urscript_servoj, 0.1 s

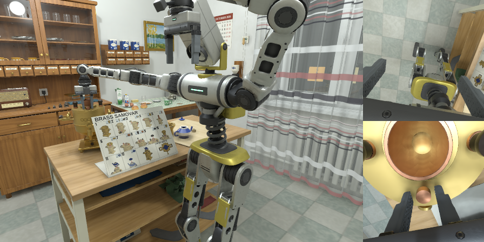R joints 109 77 -100 57 89 -100 77, 394 -625 276, 0 0 -100, -99 13 0, 34. L joints 157 34 -111 95 145 -106 59, 307 147 528, 0 0 -100, 0 -100 0, 110. Torso joints 475. Base. Camera 711 666 524, -59 -76 -27, -79 61 -1
servoj([1.9084, 1.3382, -1.7379, 0.9925, 1.5450, -1.7428, 1.3415]) # right
rq_move(175) # right
servoj([2.7463, 0.5966, -1.9391, 1.6635, 2.5384, -1.8482, 1.0212]) # left
rq_move(0) # left
set_torso([0.475])
set_base([0.000, 0.000, 0.0000])

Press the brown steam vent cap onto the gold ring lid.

servoj([1.9086, 1.3370, -1.7379, 0.9915, 1.5448, -1.7438, 1.3419]) # right
rq_move(177) # right
set_base([0.000, 0.000, 0.0001])
